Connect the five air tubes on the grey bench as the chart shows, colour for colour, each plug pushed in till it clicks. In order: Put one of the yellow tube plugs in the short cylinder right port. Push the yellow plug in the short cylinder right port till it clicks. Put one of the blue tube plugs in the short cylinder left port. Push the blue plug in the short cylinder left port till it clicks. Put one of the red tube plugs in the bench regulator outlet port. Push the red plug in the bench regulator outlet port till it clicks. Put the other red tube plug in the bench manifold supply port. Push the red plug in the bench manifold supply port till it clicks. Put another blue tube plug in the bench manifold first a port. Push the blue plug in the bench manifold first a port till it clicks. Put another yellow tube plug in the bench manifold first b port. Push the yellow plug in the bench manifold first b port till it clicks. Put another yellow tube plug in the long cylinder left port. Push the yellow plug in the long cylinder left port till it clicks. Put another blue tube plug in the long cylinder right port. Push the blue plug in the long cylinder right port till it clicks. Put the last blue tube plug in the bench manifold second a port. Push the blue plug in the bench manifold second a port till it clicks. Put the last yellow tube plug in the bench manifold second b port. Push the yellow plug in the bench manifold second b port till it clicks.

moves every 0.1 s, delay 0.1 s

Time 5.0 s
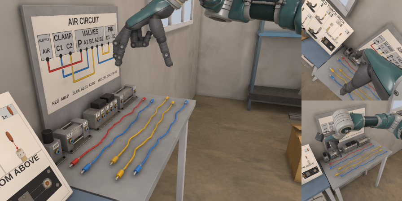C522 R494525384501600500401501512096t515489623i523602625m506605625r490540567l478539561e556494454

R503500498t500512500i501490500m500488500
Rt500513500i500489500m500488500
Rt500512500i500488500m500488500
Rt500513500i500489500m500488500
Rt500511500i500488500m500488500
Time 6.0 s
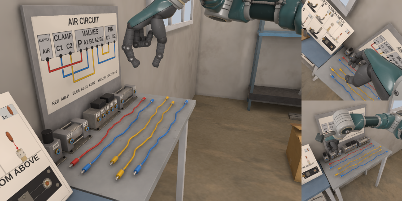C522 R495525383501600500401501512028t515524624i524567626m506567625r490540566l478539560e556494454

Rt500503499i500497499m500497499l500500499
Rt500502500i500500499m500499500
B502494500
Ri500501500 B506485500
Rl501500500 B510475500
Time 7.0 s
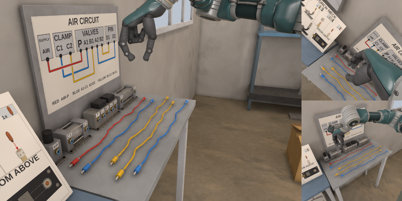C522 R490525403501600500401501512022t515528624i524565625m506565625r490540566l479539559e551494474

B518456501
B516460500
B513466500
B510475500
B506484501
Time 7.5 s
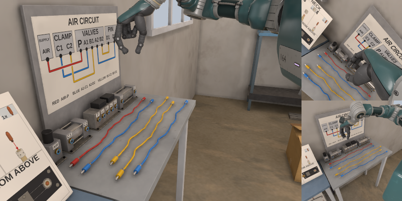C522 R483525427501600500401501512022t515528624i524565625m506565625r490540566l479539559e544494497

hold
hold
hold
hold
hold
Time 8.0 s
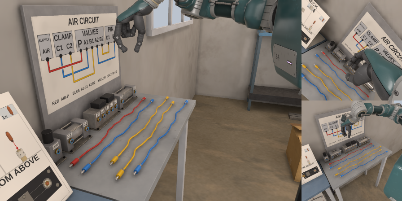C522 R483524429501600501401501511022t515528624i524565625m506565625r490540566l479539559e542493501

hold
hold
hold
hold
R501501499
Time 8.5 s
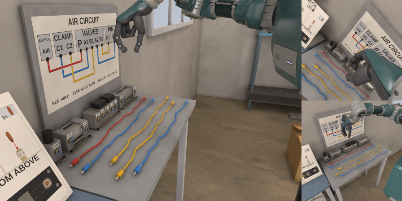C522 R482525430501600500401501512022t515528624i524565625m506565625r490540566l479539559e543494501

R501507499e502509501
R501515499e501517501
R501522499e501522501
R501525499e502523502
R501525498e502523501
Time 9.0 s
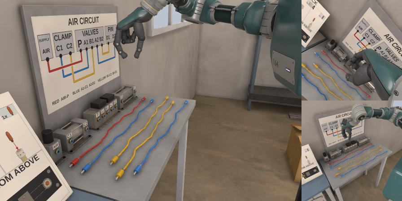C522 R482531430501600500401501511022t515528624i524565625m506565625r490540566l479539559e543499502

R501521498e501523501
R501520498e501523501
R501521499e501523501
R501519499e501520501
R501516499e502517502
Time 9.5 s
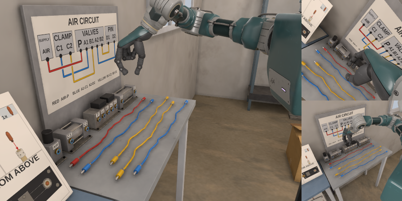C522 R482545430501600500401501511022t515528624i524565625m506565625r490540566l479539559e543514502

R501512499e501516500
hold
R501500498
hold
hold
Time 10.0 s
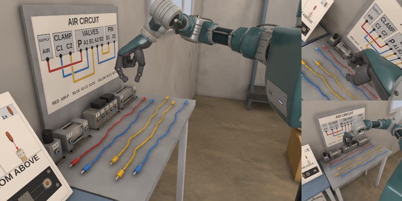C522 R482548430501600500401501512022t515528624i524565625m506565625r490540566l479539559e543517501

hold
hold
R502500498499500500500
R503502495497501499500
R504504492494502498500
R505506488491504496500e502501502
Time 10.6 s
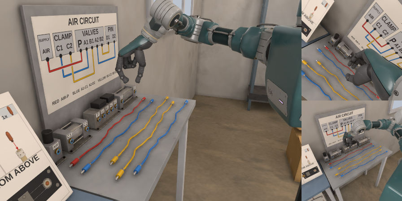C522 R483549429502600497401502512022t515528624i524565625m506565625r490540566l479539559e543518502

R507507486488505495500e503501502
R509508482485506494500e504504504
R511509479482508492500e504505504
R512508476479510489500e504505504
R514507474477512487500e503506502
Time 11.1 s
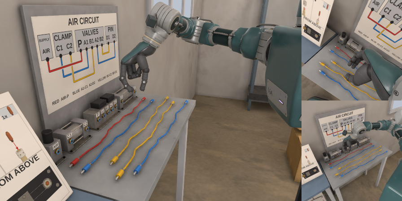C522 R488554419512595470404519521022t515528624i524565625m506565625r490540566l479539559e544519502

R515506473475514485500e505507504
R516504472474517482500e505505504
R516501471472519478500e505506504
R516497471471521475500
R514494472470524472500
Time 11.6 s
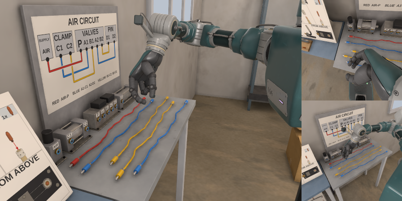C522 R496555403522562425426561529022t515528624i524565625m506565625r490540566l479539559e546522504

R512491474470526468500e506506505
R509490477470527464500e508500506
R506487481471528461500e507504504
R502487484472529457500e507508505
R497488488472529453500e507508505
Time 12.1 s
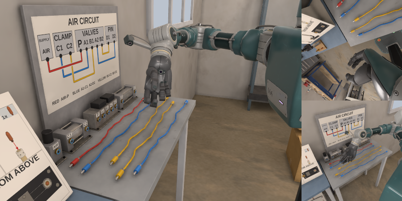C522 R500547390497505400493600505022t515528624i524565625m506565625r490540566l479539559e548525506

R493489493472529451500e509509506
R490492497473529448500e509509506
R488495501473528446500
R486500504473527445500
R485504507473526445500
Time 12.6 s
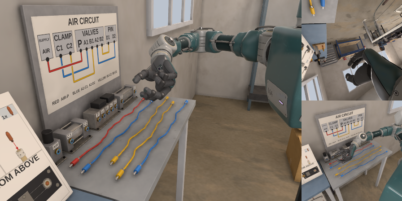C522 R492542389439492421563555445022t515528624i524565625m506565625r490540566l479539559e552529508

R485509510474526445500
R485512512474525445500
R486515513473524446500
R487518514473523448500
R489521515474523451500
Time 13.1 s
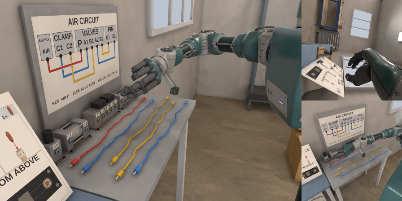C522 R483550396423540450534459415022t515528624i524565625m506565625r490540566l479539559e555532510

R491523516475523453500
R494524516475523456500e508507502
R496524515476522459500e508505503
R497524514478521462500
R499524514480521465500
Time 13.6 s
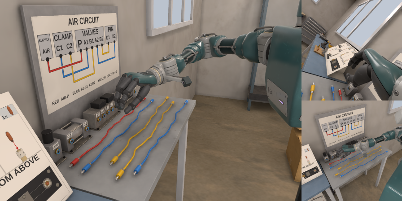C522 R479564405453572449451431446022t515528624i524565625m506565625r490540566l479539559e559536511

R500523514482520468500e506503502
R502522512484518472500e505499503
R502520511487516476500
R503517510489515479500
R504515508491513482500
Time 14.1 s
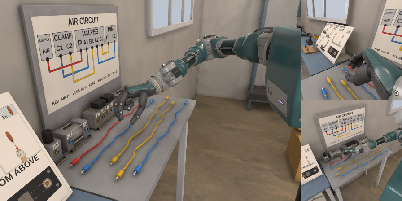C522 R480576412476575439409461488022t515528624i524565625m506565625r490540566l479539559e562537512

R504513506492511486500
R503510505494508490500e502497501
R502506503497506493500e501497501
R501502501499503496500e500498500
hold
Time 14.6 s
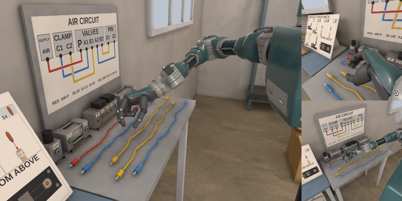C522 R481581415482573434402481507022t515528624i524565625m506565625r490540566l479539559e563538512

hold
hold
R497504495505503497500
R493509491510507494500
R491510489513508493500
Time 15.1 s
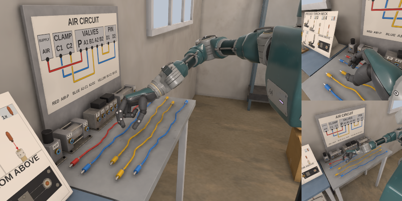C522 R480583415482576438402484509022t515528624i524565625m506565625r490540566l479539559e561537512

R492509490514508492500
R493508491514508492500
R493507492514509492500e467493478
R493507492514509492500e467491476
R493508491514508492500e467491472
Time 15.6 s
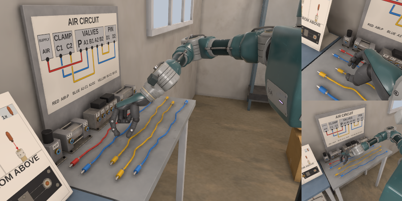C522 R476588411486591461403495522022t515528624i524565625m506565625r490540566l479539559e544536501

R492509490515508492500
R491509490514508493500
R491510490511507494500
R491510491507504496500
R495507494504502498500
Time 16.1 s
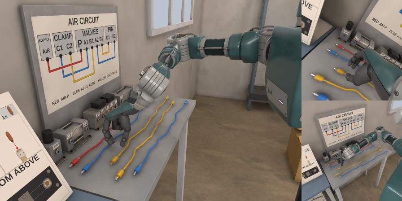C522 R470595407496599485406501535022t515528624i524565625m506565625r490540566l479539559e526533483

hold
hold
hold
R500504494500498501500
R499510488
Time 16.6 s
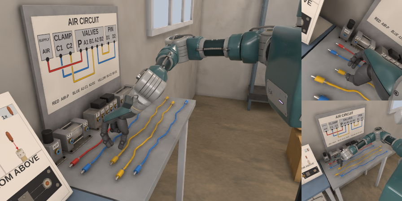C522 R470596406496599487406501535022t515528624i524565625m506565625r490540566l479539559e525534482

R500514489500498500500
R501515493
R501514497
R501513499e499504497
R501511500e500503499
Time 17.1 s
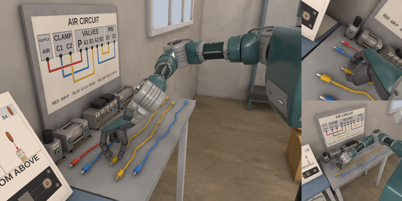C522 R470603403496599487406501533022t515528624i524565625m506565625r490540566l479539559e524538479

R500507499
R501505499
R501504499
Rm501502501
hold
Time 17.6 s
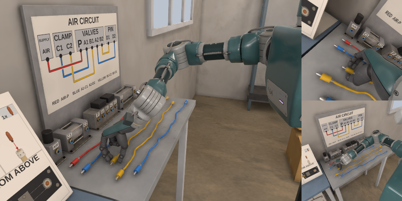C522 R469606403495599487406500533021t515528624i524565625m506564624r490540566l479539559e524539479

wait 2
R502502498t500503500i500499500m500500501
Rt500505500i500497500m500497501
Rt500505500
Rt500505500i500496501m500496501
Rt500505500i500496501m500496501
Rt500503500i500495500m500499501
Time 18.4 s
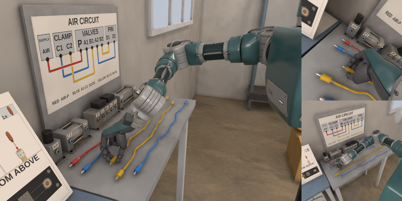C522 R469606403495599487406500533013t515533625i524561626m507560625r490540566l479539559e524539478

Rt500500499i500495499m500501500
Rt500509497i499495498m500497498r500501499
Rt501518494i498493497m499493497r500500497l500500498
R502502499t503524491i498490496m499490496
Rr500500497l501500497
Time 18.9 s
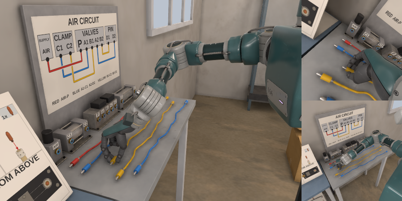C522 R469606403496599487406500533009t515535624i524559625m506559624r490540564l479539558e524539478

Rr500500497
R502500500r500500497l501501497
R501494500r500500497
R500486501500502500500
R497482505499508500500m499490496r500500497l500500498
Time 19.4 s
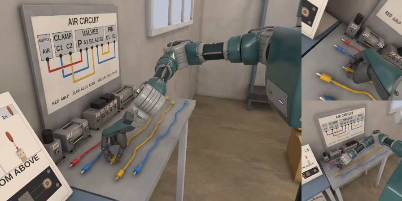C522 R469604403496599487406501533009t515536624i524559625m506560624r491540560l479540554e524539479

R495484509498514500500
R493489512498518499500e498496498
R493493512498519499500r499501499l500501499e497498496
R493495511497519500500e498500497
R494497511497519500500
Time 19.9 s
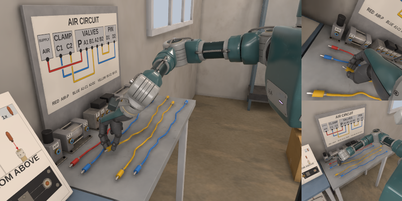C522 R466598409493598484419504558009t515536624i524559625m506559625r490540558l479540552e523536478

R494498511498519499500r500501499l500501499
R494499510498519499500
R494499510498519500500
R495499510498519500500i498489496r500502499
R495499509498519499500
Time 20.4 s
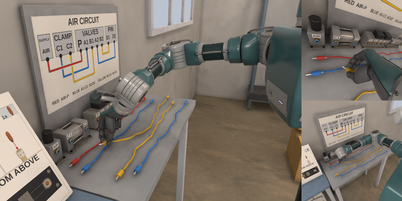C522 R462597415488598482445508583009t515536624i524559625m506559625r490541557l478542551e522539476

R494499509498519499500e496502492
R495499509498519500500e497500494
R495499510498519500500
R495499510497519500500
R494499510498519500500
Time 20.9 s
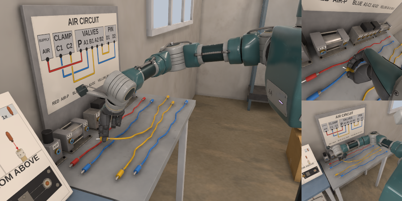C522 R458597421483597483477513597009t515536624i524559625m506559625r490543556l478542551e521540472

R494499510498519499500
R494499510498519499500
R494499511497519500500
R494500513497519500500
R493500515498519500500e497499494
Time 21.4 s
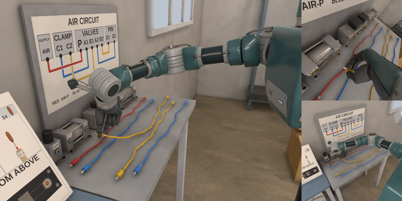C522 R454597427479596485513518597009t515536624i524559625m506559625r490543556l478542551e519542469

R492500515498518499500
R492499514499511500500
R495501512500504500500
R498500508500501500500
hold
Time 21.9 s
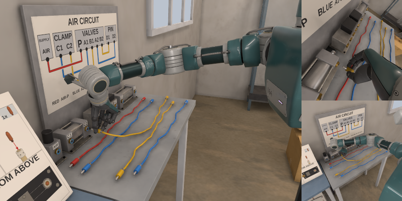C522 R450598435477596487533520592009t515536624i524559625m506559625r490543556l478542551e519542468

hold
hold
R496501499500500498500
R492502499499501497500
R492501499499501498500
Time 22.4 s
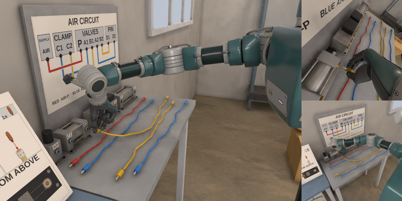C522 R448598435479597486534520592009t515536624i524559625m506559625r490543556l478542551e518542467

R496499500
R499499501500500500500
hold
R500499499
R499499499
